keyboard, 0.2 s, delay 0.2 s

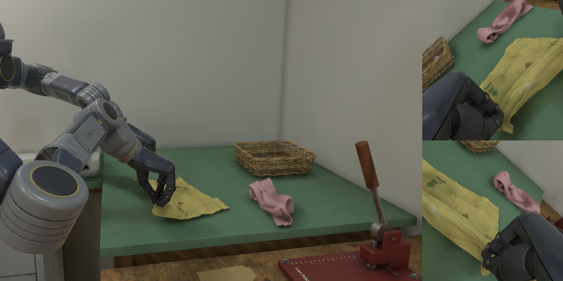R -117 325 862, 6 99 11, 88 -10 46, 0, tips 15 41 124, 22 51 126, 3 46 125, -13 47 122, -27 49 109. L -180 318 1041, 8 100 -5, -99 8 -9, 0, tips 17 -43 121, 22 -49 125, 5 -44 124, -13 -46 121, -28 -49 109. Base. Camera 385, 0 21 98, 100 -2 0

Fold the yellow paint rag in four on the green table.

R> d9 r17 s2 L> d11 r13 w3
